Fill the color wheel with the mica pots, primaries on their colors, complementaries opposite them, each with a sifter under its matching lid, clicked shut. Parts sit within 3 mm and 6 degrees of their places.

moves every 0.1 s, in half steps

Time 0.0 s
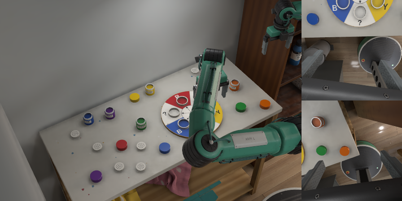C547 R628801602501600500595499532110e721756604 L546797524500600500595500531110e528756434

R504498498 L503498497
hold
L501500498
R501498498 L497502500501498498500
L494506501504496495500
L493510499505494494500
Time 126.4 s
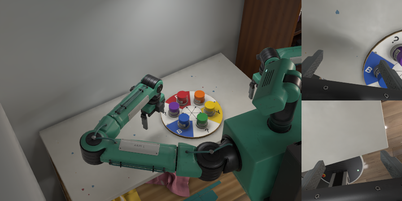C547 R613840572500600500592500539110e707781575 L488839537500600500562500579110e437782458

L501498498
hold
hold
hold
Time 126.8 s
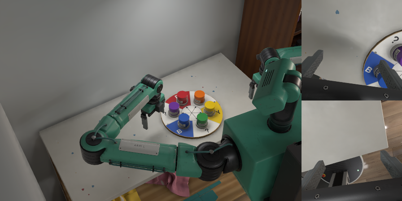C547 R613840572500600500592500539110e707781575 L488839537500600500562500579110e438782458

hold
hold
hold
hold
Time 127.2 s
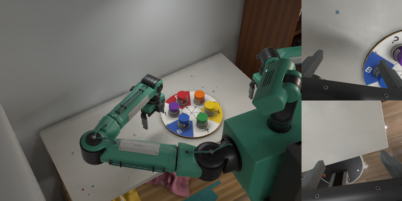C547 R613840572500600500592500539110e707781575 L488839537500600500562500579110e438782458

done
